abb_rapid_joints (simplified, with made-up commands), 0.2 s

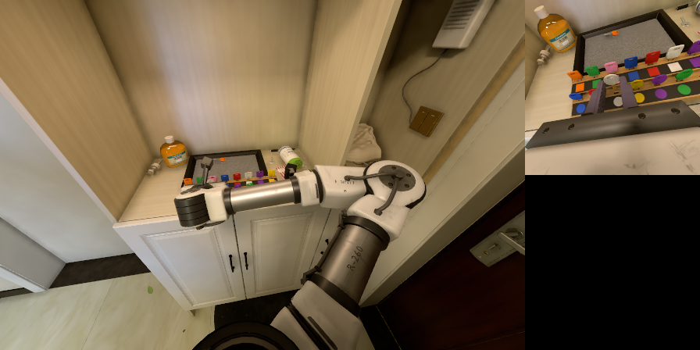R joints 61 106 -83 144 -136 81 96, 708 57 81, 87 -3 -50, -5 -100 -1, 25. Torso joints 689. Base. Head -12 38. Camera 254 -18 459, 77 -17 -61, -21 -98 0
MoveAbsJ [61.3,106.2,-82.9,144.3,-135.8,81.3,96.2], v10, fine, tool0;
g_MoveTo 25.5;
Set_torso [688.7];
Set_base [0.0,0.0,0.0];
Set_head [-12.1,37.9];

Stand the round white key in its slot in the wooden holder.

MoveAbsJ [60.9,105.7,-84.5,144.9,-137.9,81.7,97.1], v40, fine, tool0;
g_MoveTo 0.5;
Set_base [0.1,-0.1,0.0];
Set_head [-12.2,37.9];
